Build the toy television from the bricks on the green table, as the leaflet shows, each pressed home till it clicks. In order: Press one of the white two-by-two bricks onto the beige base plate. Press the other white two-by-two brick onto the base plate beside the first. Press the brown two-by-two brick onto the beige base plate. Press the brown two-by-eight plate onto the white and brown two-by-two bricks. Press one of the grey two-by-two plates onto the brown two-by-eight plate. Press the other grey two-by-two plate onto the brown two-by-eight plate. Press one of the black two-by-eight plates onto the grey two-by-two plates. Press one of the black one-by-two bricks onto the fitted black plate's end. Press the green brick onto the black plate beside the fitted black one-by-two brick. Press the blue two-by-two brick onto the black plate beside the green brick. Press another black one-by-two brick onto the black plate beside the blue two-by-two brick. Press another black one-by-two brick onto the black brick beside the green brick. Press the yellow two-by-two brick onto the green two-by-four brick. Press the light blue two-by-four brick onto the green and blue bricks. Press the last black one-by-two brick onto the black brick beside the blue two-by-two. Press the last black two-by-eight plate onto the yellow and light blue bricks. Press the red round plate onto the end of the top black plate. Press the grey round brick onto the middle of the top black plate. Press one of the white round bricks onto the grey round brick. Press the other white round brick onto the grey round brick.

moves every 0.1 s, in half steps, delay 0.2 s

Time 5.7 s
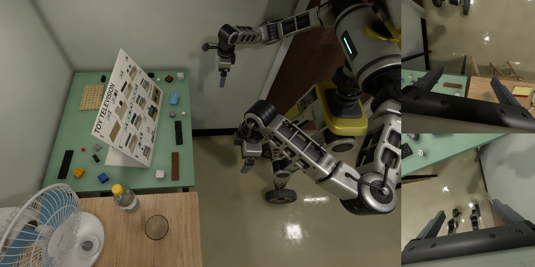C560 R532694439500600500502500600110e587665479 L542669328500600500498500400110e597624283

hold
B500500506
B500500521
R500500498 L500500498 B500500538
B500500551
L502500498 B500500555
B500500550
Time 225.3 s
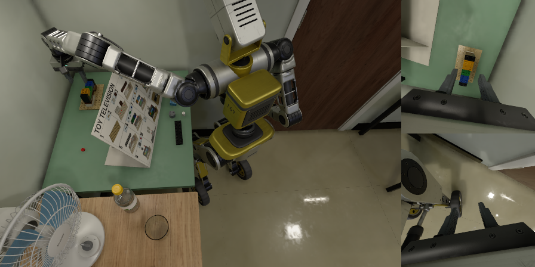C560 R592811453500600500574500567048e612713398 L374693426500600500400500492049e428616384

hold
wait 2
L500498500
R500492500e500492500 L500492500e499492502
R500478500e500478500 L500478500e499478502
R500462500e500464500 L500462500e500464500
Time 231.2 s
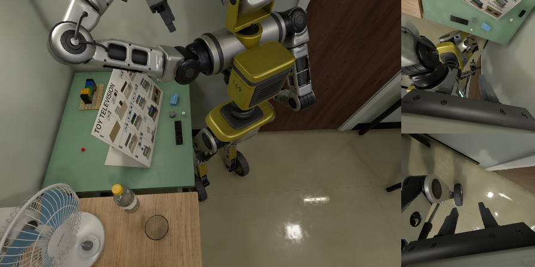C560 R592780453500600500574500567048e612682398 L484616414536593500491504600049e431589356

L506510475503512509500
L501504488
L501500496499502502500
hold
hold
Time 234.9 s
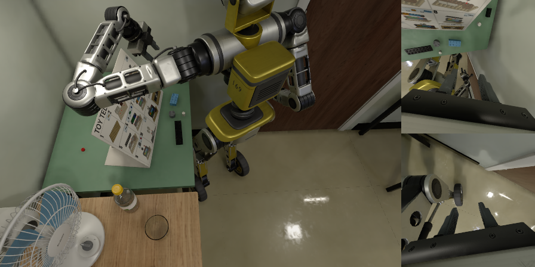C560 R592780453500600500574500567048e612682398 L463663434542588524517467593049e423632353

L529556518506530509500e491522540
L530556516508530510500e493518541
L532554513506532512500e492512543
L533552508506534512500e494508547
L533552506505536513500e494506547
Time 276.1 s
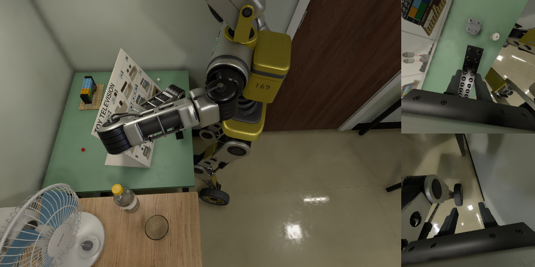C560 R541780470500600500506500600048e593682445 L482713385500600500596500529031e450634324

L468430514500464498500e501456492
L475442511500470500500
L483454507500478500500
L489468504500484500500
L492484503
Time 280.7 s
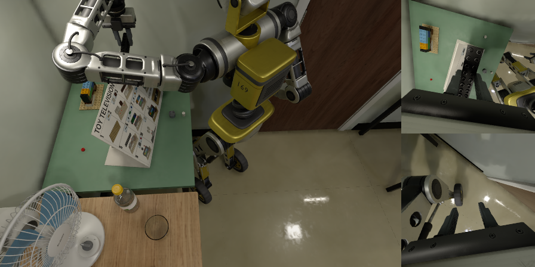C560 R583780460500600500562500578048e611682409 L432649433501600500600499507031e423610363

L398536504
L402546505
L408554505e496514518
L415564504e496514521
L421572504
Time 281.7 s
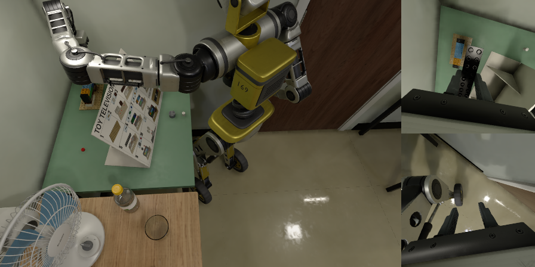C560 R583780460500600500562500578048e611682409 L383675433500600500600500508031e421620372

L476588504
L486576503
L494560503
L500542503
L501526501
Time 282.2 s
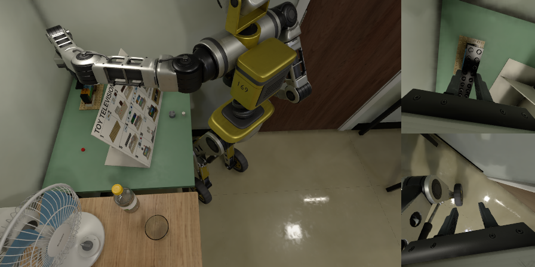C560 R583780460500600500562500578048e611682409 L374699433500600500600500508031e421630380

L500514500
hold
hold
hold
hold
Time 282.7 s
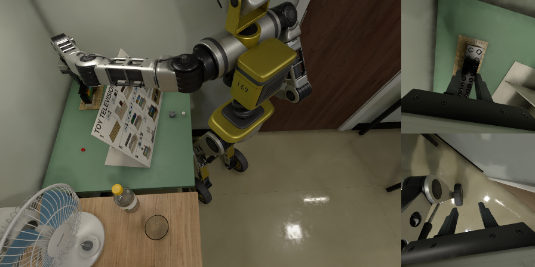C560 R583780460500600500562500578048e611682409 L374706434499600500600501508031e422634382

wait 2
L500506500
L500512500
L500512500
L497508500
L497506500
L500508500
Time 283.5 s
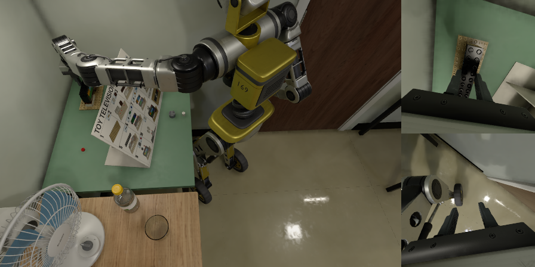C560 R583780460500600500562500578048e611682409 L374708434500600500600500508031e422635383

L501514501
L500522500
L500528500500500497500
L500534500
hold
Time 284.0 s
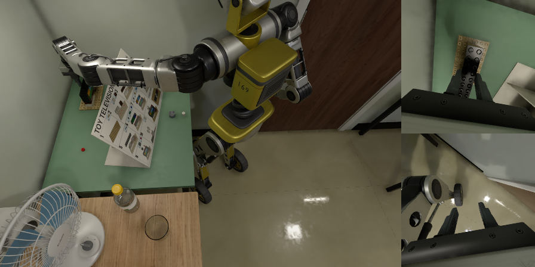C560 R583780460500600500562500578048e611682409 L373709434499600501600501508031e422636384

hold
L501522499
L501512499499500501500
hold
hold
hold
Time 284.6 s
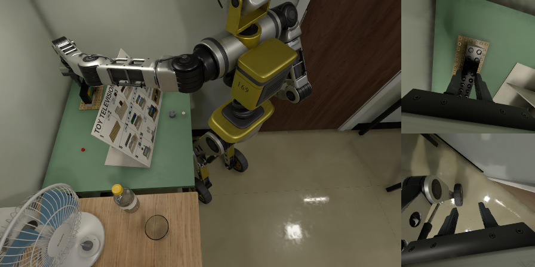C560 R583780460500600500562500578048e611682410 L373709434500600501600500508031e422636384

L500502500500500500500
hold
hold
hold
L500502500500500500510
L500502500500500500509
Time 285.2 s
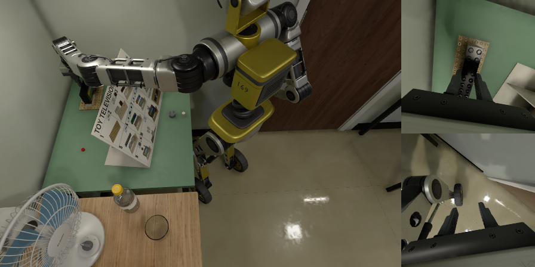C560 R583780460500600500562500578048e611682409 L373709434500600501600500508031e422636383

hold
hold
L500498500
L500496500
L501490499
L501482499
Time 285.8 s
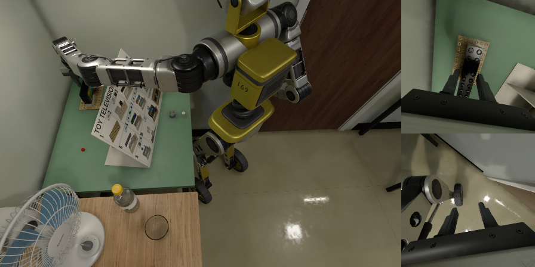C560 R583780460500600500562500578048e611682409 L373709434500600501600500508040e422636383

L500478500
L500486500
hold
L500500500499500499500
hold
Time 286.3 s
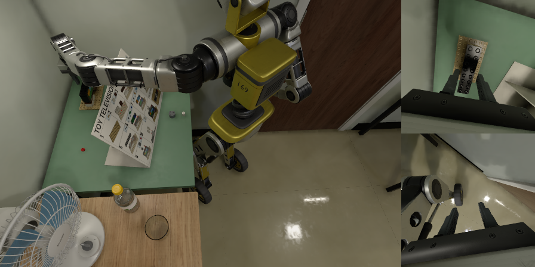C560 R583780460500600500562500578048e611682409 L374705434499600501600501508040e422634382

hold
L500502500500500500460
hold
hold
hold
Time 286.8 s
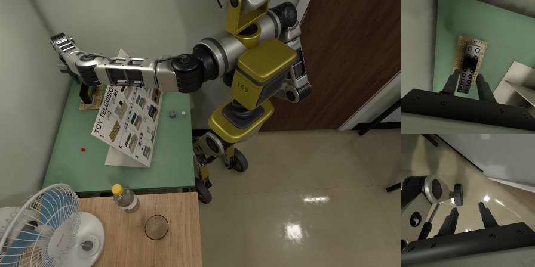C560 R583780460500600500562500578048e611682409 L374705434500600500600500508032e422634382

hold
L497506500
L496514501
L499520501
L501522501
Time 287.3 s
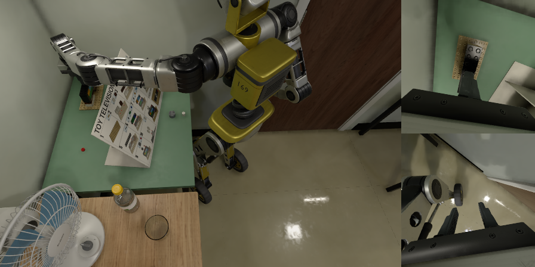C560 R583780460500600500562500578048e611682409 L373706434500600500600500508000e422634383

L500530500499500499500
L500536500
L500542500
L500546500
L500550500499500496500
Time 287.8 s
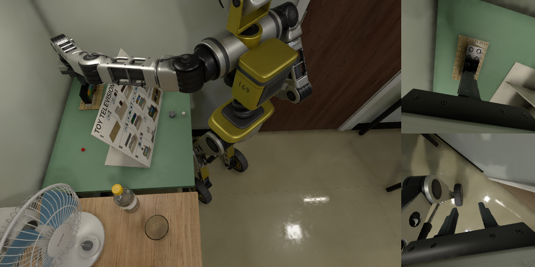C560 R583780460500600500562500578048e611682410 L373707434500600500600500508000e422635385

L500552500497500494500
L500554500497500500500
hold
hold
L501544501
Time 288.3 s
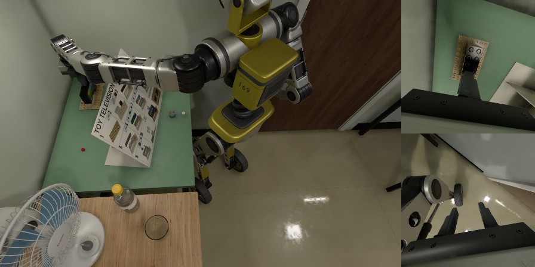C560 R583780460500600500562500578048e611682410 L373708434500600500600500508000e423636386

L501532501
L501516501500500500500
L501498501
L501486501
hold
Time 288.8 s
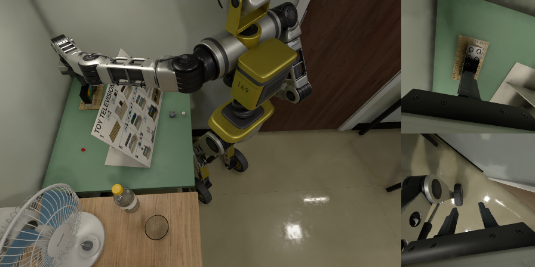C560 R583780460500600500562500578048e611682409 L373708434500600500600500508000e422635385

L500492500501500501500
hold
hold
hold
Le499488504
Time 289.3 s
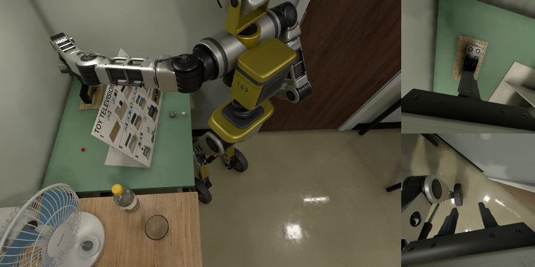C560 R583780460500600500562500578048e611682409 L373705434500600500600500508000e422634383

Le497482509
L500500500e499480507
Le499478510
Le499478513
Le500480511
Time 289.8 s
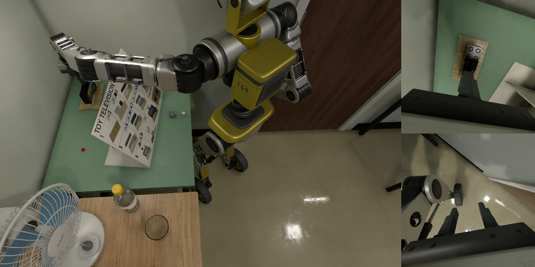C560 R583780460500600500562500578048e611682409 L373706434500600500600500508000e422631384

hold
Le500490506
hold
hold
hold
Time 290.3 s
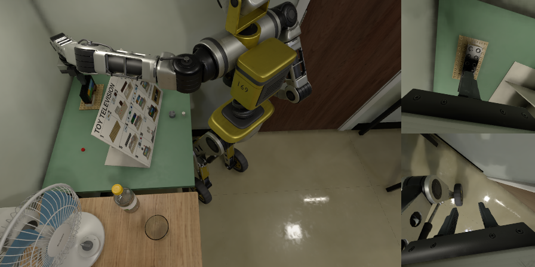C560 R583780460500600500562500578048e611682409 L373706434500600500600500508000e422626386

L501496484499498499532
L504492467499492499500
L504488450499486499500
L504486436497482497500e494488438
L506486422496478496500e497490426
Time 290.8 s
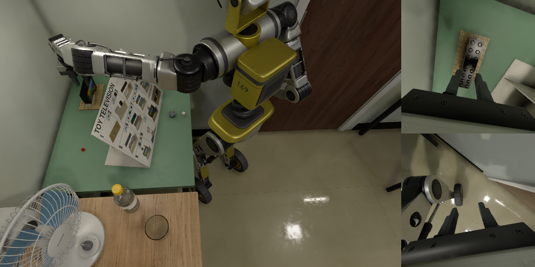C560 R583780460500600500562500578048e611682409 L374704429500600499599500512032e421624383

L506486411496476496500
L508490404496474496500
L509496400496472496500e511504415
L508498398494470497500e515512416
L508502395494472497500e519510423
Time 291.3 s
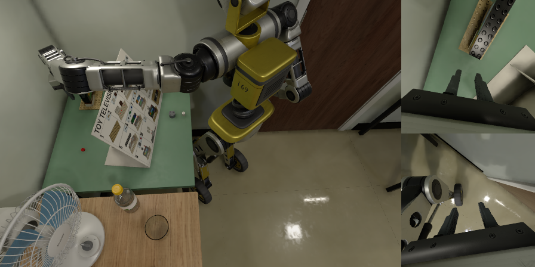C560 R583780460500600500562500578048e611682410 L376701406504600496594497534032e421621363

L509508397494472497500e521504433
L508514398494472497500
L506520402493472496500
L508530407491472497500
L506540419493474499500
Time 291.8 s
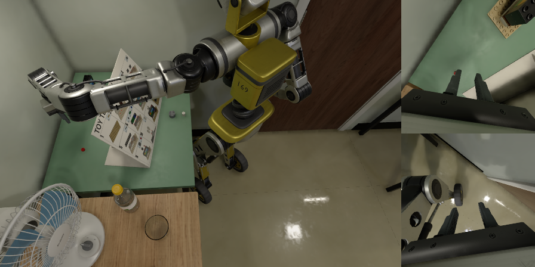C560 R583780460500600500562500578048e611682409 L378703378508599493581497558032e427623342

L505548435496478499500
L504550459496482499500
L501546479496486499500
L500534494497492500500
L500522500
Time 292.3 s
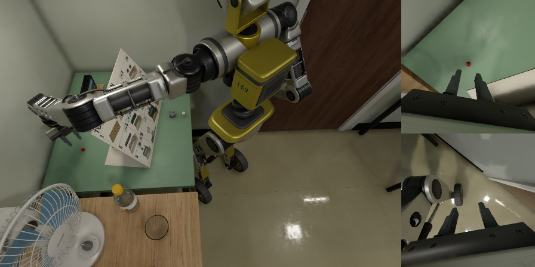C560 R583780460500600500562500578048e611682409 L380715360512599490567499574032e430626336

L500510500
hold
hold
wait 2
L503516503
L504532504
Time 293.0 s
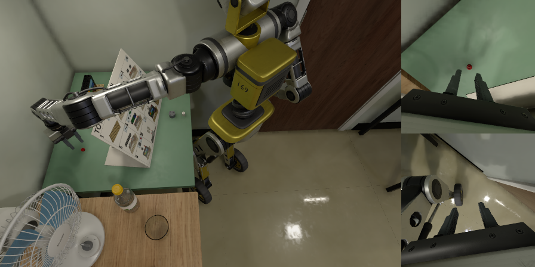C560 R583780460500600500562500578048e611682409 L380719360512599490565500576032e429628338

L504542501
L503544500
L500536500
L500524500
L500512500
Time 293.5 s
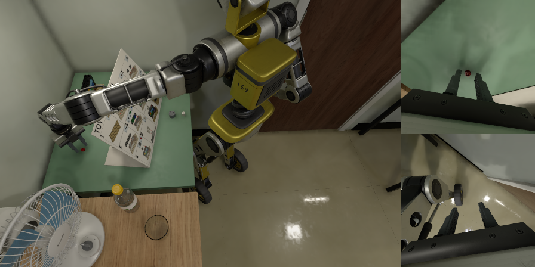C560 R583780460500600500562500578048e611682409 L381728360512599489565500576032e427630342

hold
hold
L500500500500500500468
hold
hold
hold
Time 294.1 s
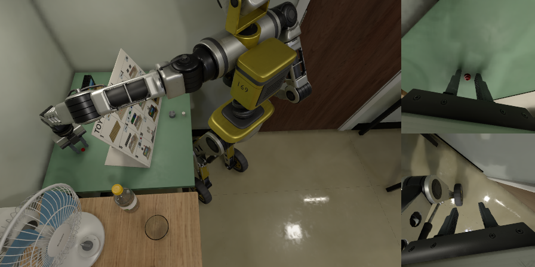C560 R583780460500600500562500578048e611682409 L380730361512599490565500576028e426632344

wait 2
L500484500
L500466503
L500450511500510500500
L497442525500524500500
L496446552500536500500
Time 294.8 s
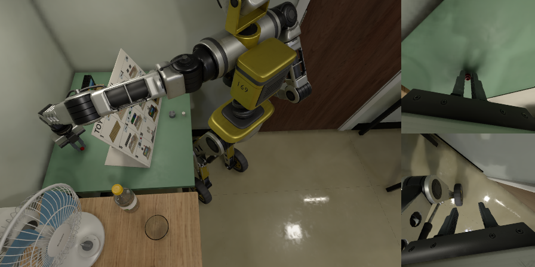C560 R583780460500600500562500578048e611682409 L380727361512599490565500576015e427630342

L496454578500544500500
L494462595500548500500
L494468600500548500500
L495470602500548500500
L495472602499550501500
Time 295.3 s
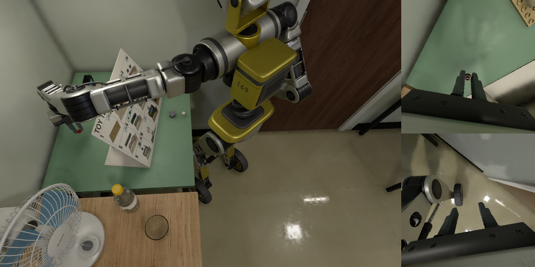C560 R583780460500600500562500578048e611682409 L379713377507599487587500549015e426626345

L495472602500550500500
L495474602500548500500
L494474603500548500500
L494474603499548501500
L494474603500548500500
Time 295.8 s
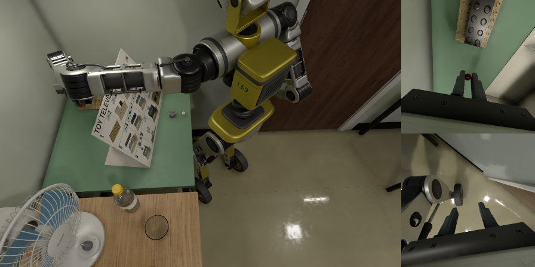C560 R583780460500600500562500578048e611682409 L378705408500599484600500500015e421624367

L495474602500550500500
L495476602500550500500
L494482600500548500500
L495498588500542500500
L496514569500534503500
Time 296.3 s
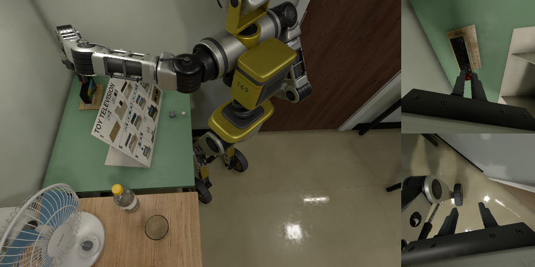C560 R583780460500600500562500578048e611682409 L376698433493599485591500459015e422625386

L496528541500522503500
L497534514500512500500
L499532501500506500500
L499524499
L500512500
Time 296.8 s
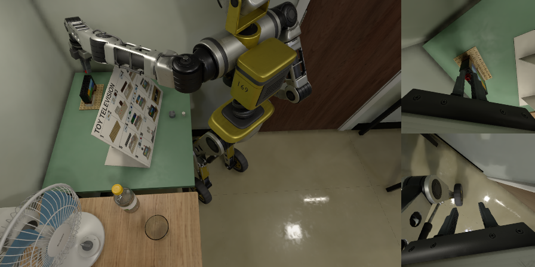C560 R583780460500600500562500578048e611682409 L375702449489599487577500436015e428631404

hold
L500500500
hold
hold
hold
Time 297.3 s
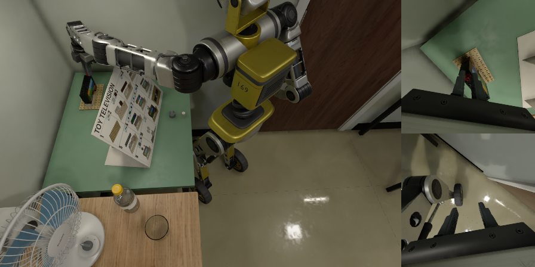C560 R583780460500600500562500578048e611682409 L375706449489599487576500435015e428633404

hold
L500504500
L500508500500500497500
L500508500
L500508500
L500510500
L500512500
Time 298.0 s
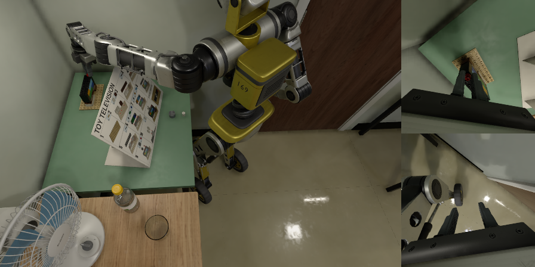C560 R583780460500600500562500578048e611682409 L375707449490599487576499435015e429634406

L500514500
hold
L500512500
hold
L500508500
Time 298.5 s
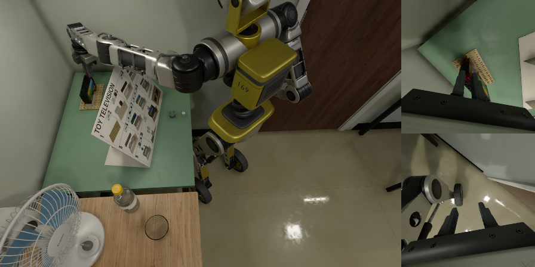C560 R583780460500600500562500578048e611682409 L375708449490599487576500435015e430635407

L500504500
L500502500
hold
hold
L500502500500500500533
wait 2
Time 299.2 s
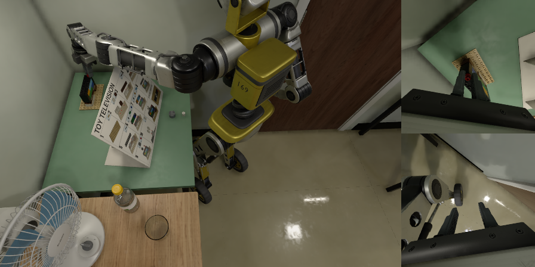C560 R583780460500600500562500578048e611682409 L375708449490599487576499435015e430635406

hold
L500490500
L500476500
L501456499500506500500
L506440500500512500500
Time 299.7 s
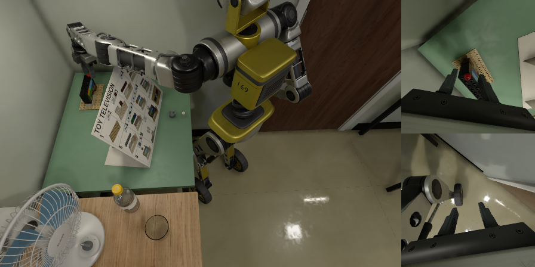C560 R583780460500600500562500578048e611682409 L375706449490599487576499435048e429634405

R500498500 L511424500500518497500
L520412500499522496500
L530404498499524496500
L540402497499526496500e493436456
L548406497499526496500
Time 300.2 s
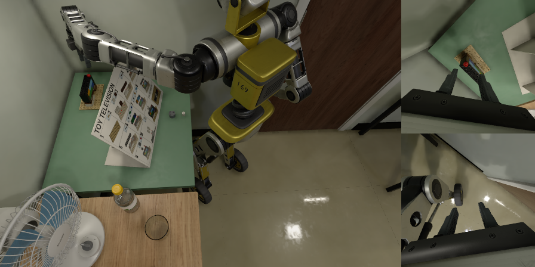C560 R583780460500600500562500578048e611682409 L379685449490599489563498423048e424620395

L557412497499526496500
L564416498499526496500
L571422497500526494500
L579432496500528494500
L588442496500526494500
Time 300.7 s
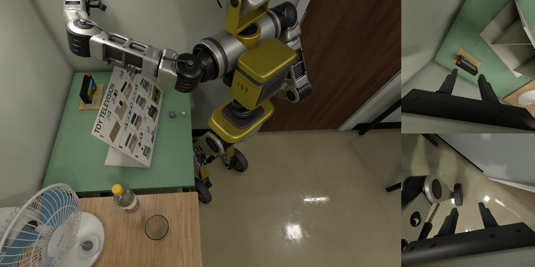C560 R583780460500600500562500578048e611682409 L393662448490599490544496410048e424608387

L593452496501526496500
L600466495501526496500e505476480
L605480496500526494500
L607496496500526494500
L605514496500526494500
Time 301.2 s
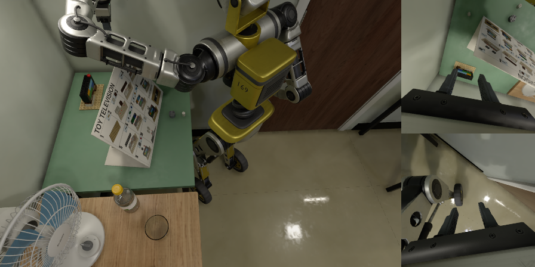C560 R583780460500600500562500578048e611682409 L419649447491599494520496402048e425601379

L602530496500526494500
L598546498500526494500
L590558496501526493500e499510518
L582568496501526493500
L572578498503526494500
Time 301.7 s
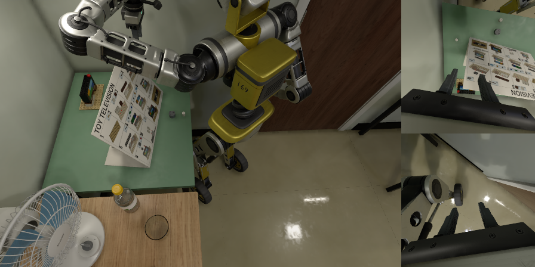C560 R583780460500600500562500578048e611682409 L449658446494600496492496400048e425601381

L562586499503526494500
L552588498503526494500
L541582498501522496500e499534530
L533572498501520496500e500530525
L523558500501516496500e500530520
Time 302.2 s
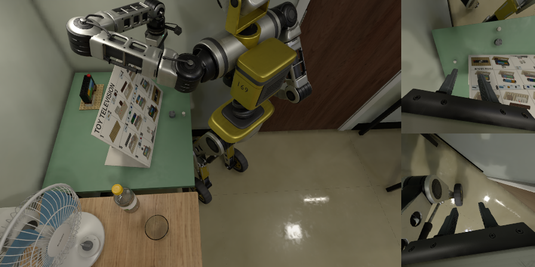C560 R583780460500600500562500578048e611682409 L464678446498600499470498405048e424608388

L516544498503512497500e499522510
L510528498501506499500
L504512501
hold
L500500500
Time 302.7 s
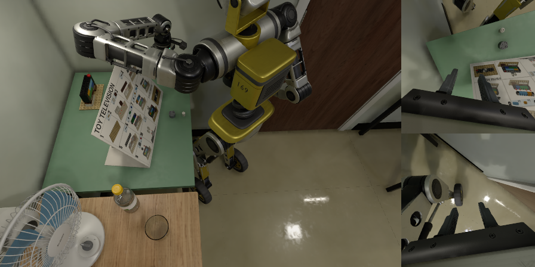C560 R583780460500600500562500578048e611682409 L469691445500600500460500408048e424615393

hold
B500500505
B500500519
L499500499 B500500537
B500500549
B500500550
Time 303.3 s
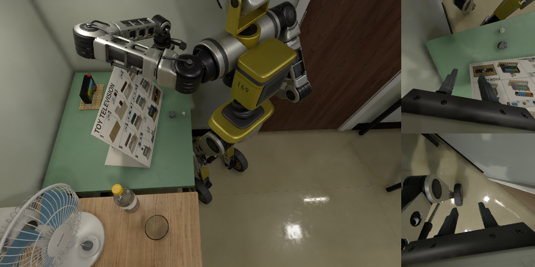C560 R581780461500600500560500580048e611682411 L468691444500600500462500408048e425615390

B500500540
B500500522
hold
hold
hold
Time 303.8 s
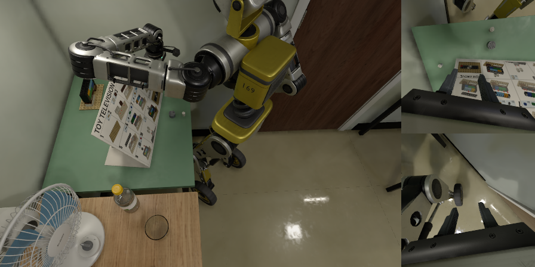C560 R571780465500600500548500588048e608682421 L462691431500600500477500403048e427615372

hold
L502502499
L505510489500502500500
L511522477
L519534464500504500500
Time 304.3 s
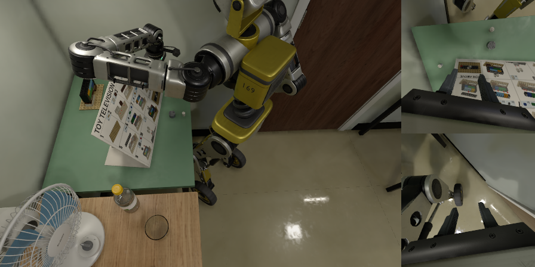C560 R572780465500600500548500588048e608682420 L462691431500600500476500403048e427615372

L526540454500506500500
L533548440500508500500
L537552432500508500500
L537556434500508500500
L531556443500508500500
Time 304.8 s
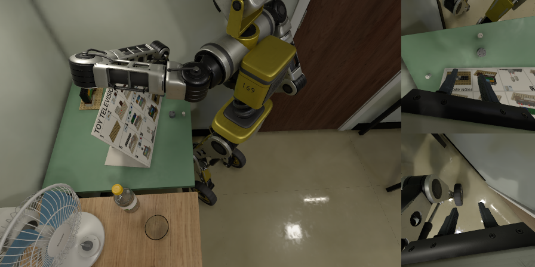C560 R572780465500600500548500588048e608682420 L469702419500600500471500404048e426620368

L520554463500506500500
L509550481500504500500e501526504
L503538493
L502524499
L500512500
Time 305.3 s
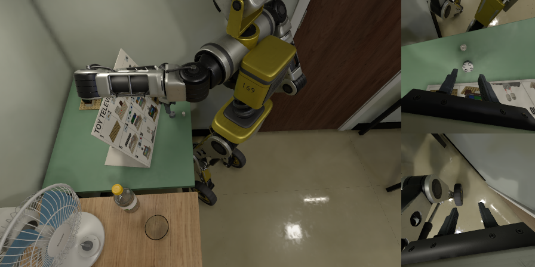C560 R572780465500600500548500588048e608682420 L475717408500600500465500406048e426630365

hold
hold
L500500500
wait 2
L501514502
L501528502
L501536502e504534499
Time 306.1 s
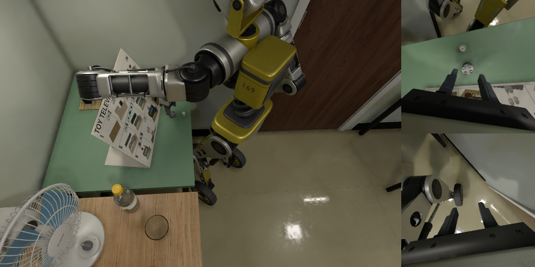C560 R572780465500600500548500588048e608682421 L475719408500600500465500406048e426632365

L501538502e505542489
L500532500e505532494
L500522500e501516494
L500512500
hold
